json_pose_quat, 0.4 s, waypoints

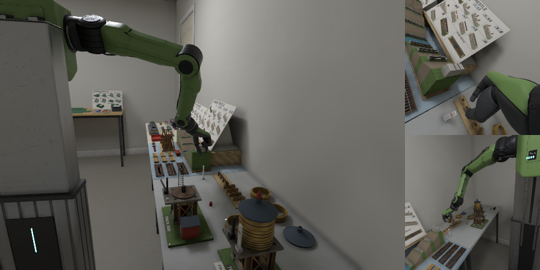R 222 -595 153, -9 -16 -98, 57 -82 8, 9, tips 15 30 125, 15 64 125, 6 44 74, -10 40 66. Base. Camera -827 -419 524, 95 -15 -26, -15 -99 3
{"arm": {"position": [0.222, -0.595, 0.153], "rotation": [0.062, 0.951, 0.297, -0.066], "gripper": 0.009, "thumb": [0.015, 0.030, 0.125], "index": [0.015, 0.064, 0.125], "middle": [0.006, 0.044, 0.074], "ring": [-0.010, 0.040, 0.066]}, "base": [0.000, 0.000, 0.000]}

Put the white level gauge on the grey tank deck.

{"arm": {"position": [0.220, -0.599, 0.102], "rotation": [0.036, 0.994, 0.083, 0.059], "gripper": 0.010, "middle": [0.006, 0.043, 0.074]}}
